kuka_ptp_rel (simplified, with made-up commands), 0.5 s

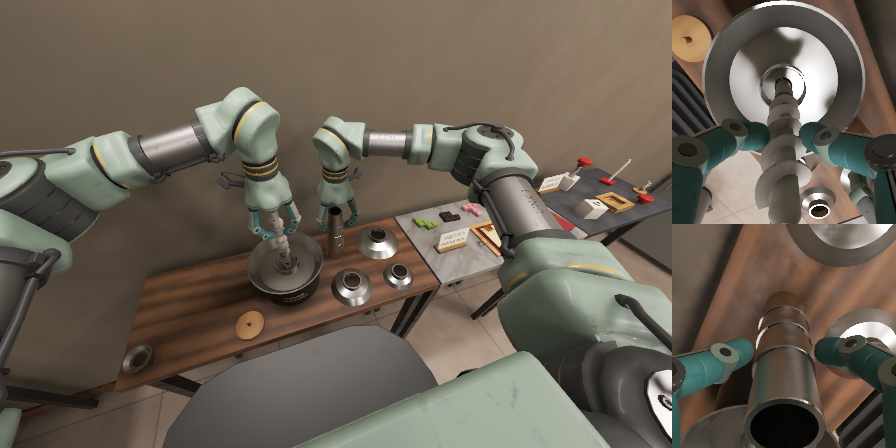R joints 92 32 -94 93 -122 106 28, 532 -161 151, 0 0 -100, -100 0 0, 48, tips 0 -32 147, 28 16 147, -28 16 147. L joints 95 12 -83 94 -126 121 41, 476 -5 228, 0 0 -100, 100 0 0, 24, tips 0 20 146, 17 -10 146, -17 -10 146. Torso joints 390. Base. Camera 104 -26 606, 66 -21 -72, -30 -95 0

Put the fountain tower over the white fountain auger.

R: PTP_REL {A1 -0.51, A2 0.06, A3 -0.11, A4 0.08, A5 -0.22, A6 -0.51, A7 0.29}
R: GRIP(26.6)
R: SET_thumb({thumb_x 0.0, thumb_y 8.8, thumb_z -2.6})
R: SET_index({index_x -11.2, index_y -6.2, index_z -3.7})
R: SET_middle({middle_x 10.8, middle_y -5.9, middle_z -3.6})
L: PTP_REL {A1 -2.02, A2 0.02, A3 -0.01, A4 0.52, A5 -1.69, A6 -0.47, A7 0.51}
L: GRIP(9.1)
